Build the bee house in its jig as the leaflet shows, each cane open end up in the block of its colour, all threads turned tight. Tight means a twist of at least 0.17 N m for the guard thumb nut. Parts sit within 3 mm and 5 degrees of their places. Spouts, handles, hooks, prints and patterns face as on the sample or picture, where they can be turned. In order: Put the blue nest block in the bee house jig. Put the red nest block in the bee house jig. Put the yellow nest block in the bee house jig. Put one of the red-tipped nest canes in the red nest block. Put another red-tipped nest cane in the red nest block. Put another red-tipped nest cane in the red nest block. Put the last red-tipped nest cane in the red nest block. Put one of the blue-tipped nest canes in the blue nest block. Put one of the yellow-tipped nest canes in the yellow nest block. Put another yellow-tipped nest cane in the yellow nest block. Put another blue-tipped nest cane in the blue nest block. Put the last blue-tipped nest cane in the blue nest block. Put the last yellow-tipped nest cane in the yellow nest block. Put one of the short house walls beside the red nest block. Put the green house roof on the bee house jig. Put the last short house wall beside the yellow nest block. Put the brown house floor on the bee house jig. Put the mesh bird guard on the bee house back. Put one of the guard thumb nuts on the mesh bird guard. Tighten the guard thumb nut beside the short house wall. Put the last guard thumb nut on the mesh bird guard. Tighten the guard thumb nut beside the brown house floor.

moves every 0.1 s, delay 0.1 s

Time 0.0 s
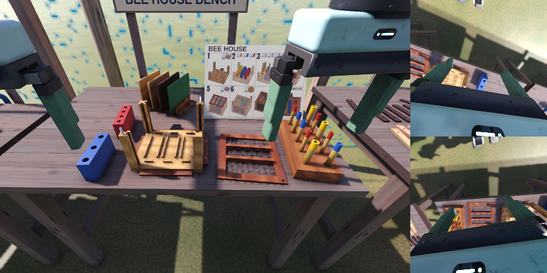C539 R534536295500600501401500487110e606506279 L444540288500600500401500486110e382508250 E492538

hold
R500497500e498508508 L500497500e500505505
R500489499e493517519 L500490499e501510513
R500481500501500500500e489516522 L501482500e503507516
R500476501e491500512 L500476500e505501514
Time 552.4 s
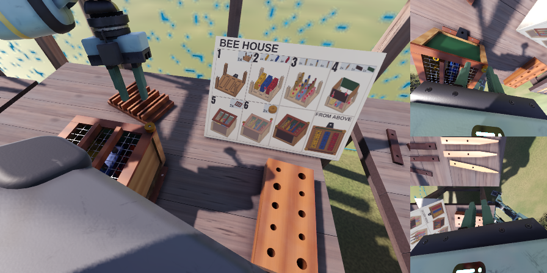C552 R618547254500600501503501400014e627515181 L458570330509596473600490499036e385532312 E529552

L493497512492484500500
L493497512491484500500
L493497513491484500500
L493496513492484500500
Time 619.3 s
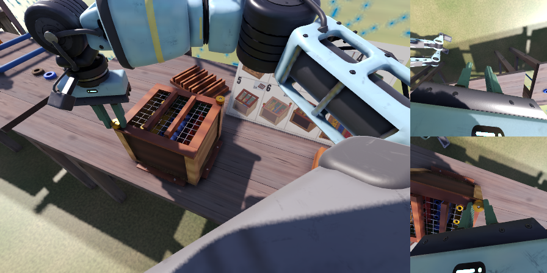C552 R445581322498600499400498494022e524528320 L374545258501600500433500575030e370519187 E471552

R500500501500519500500
R500500500500517500500
R500500500500517500500
R500500500499520499500
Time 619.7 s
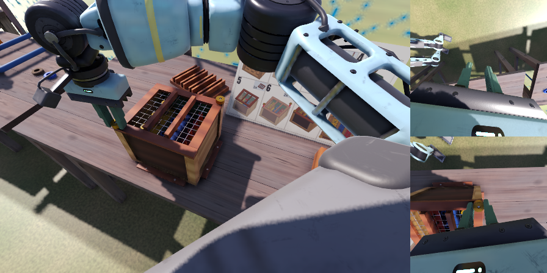C552 R445581322497600499403497523022e524528320 L374545258501600500433500575030e370519187 E471552

R500500500499532499500e499495499
R500500500499545499500
R500500500499551499500
R501500500499553499500
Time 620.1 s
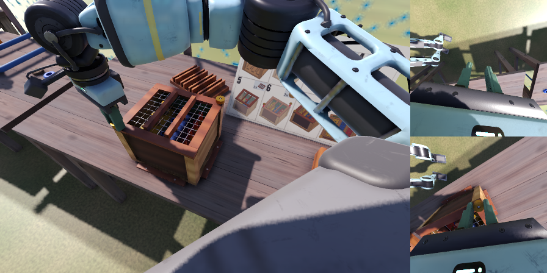C552 R445581322497600499429499570022e524526320 L374545258501600500433500575030e370519187 E471552

R501500500499553499500
R501500500498553498500e500491497
R501500500498552498500
R500500500498553499500
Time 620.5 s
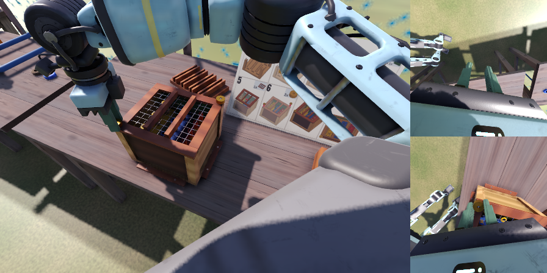C552 R445581322498600499500501600022e524523319 L374545258501600500433500575030e370519187 E471552

R500500500499553499500
R501500500499553499500
R501500500498552499500
R501500500498553499500
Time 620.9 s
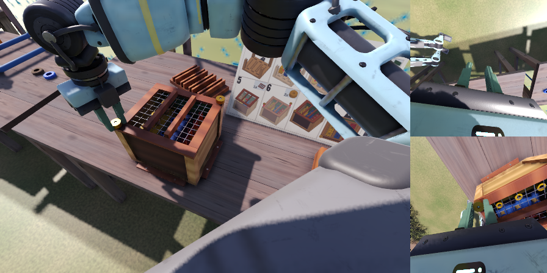C552 R445581322498600500578502563022e524520318 L374545258501600500433500575030e370519187 E471552

R501500500498553499500
R500500500498553499500e499490496
R500500500498553498500
R500500500499553498500
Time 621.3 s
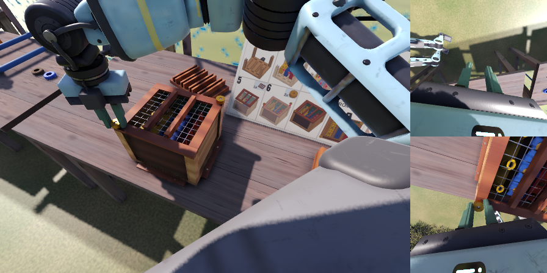C552 R445581322497600498599502489022e523517317 L374545258501600500433500575030e370519187 E471552

R501500500499553498500
R501500500499552499500
R501500499499553498500
R500500499499550498500
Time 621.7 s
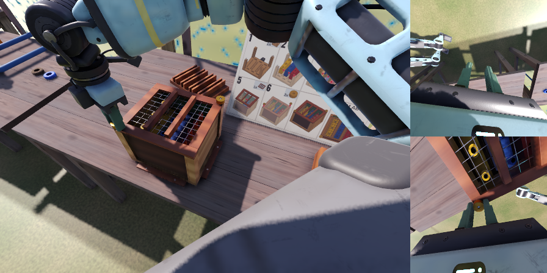C552 R445581322497600499570501428023e523514316 L374545258501600500433500575030e370519187 E471552

R500500500500489501500
hold
hold
hold
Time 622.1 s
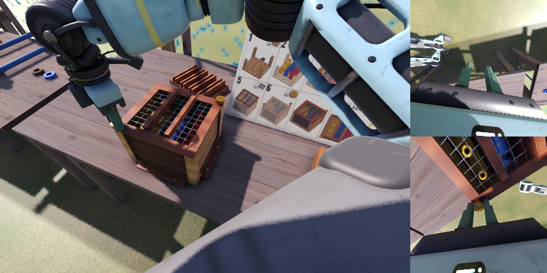C552 R445581322496600499569502428023e523514316 L374545258501600500433500575030e370519187 E471552

hold
R500500500500507499490
R500500500500513499500
R500500500500510500500
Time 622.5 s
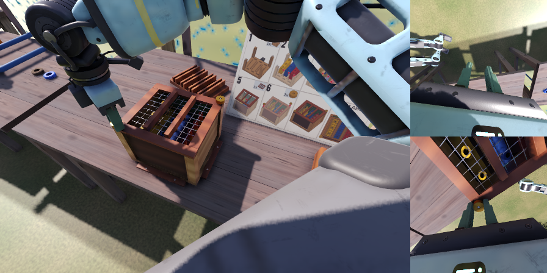C552 R445581322497600499565501424022e523514316 L374545258501600500433500575030e370519187 E471552

R500500500500505500500
hold
hold
hold
R500500500500501500514
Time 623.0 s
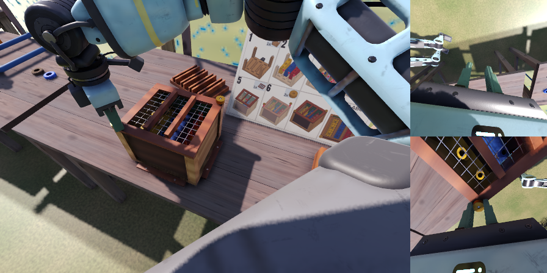C552 R445581322497600499560501420022e523513315 L374545258501600500433500575030e370519187 E471552

hold
hold
hold
R500494500
